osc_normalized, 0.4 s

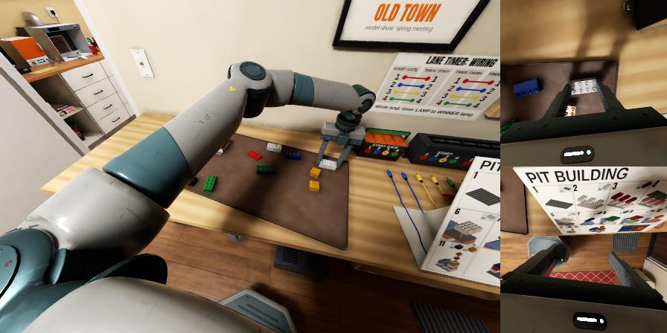R 415 -438 253, 0 0 -100, 0 -100 0, 128. L 701 -72 25, 0 0 -100, 11 -99 0, 62. Base. Head 23 46. Camera 130 29 500, 64 28 -72, 39 -92 0

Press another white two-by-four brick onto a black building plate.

[0.000, 0.000, 0.000, 0.000, 0.000, 0.000, -1.00, -0.009, 0.025, 0.079, 0.000, 0.000, 0.000, 0.18, 0.000, 0.000, 0.000, 0.000, 0.000]
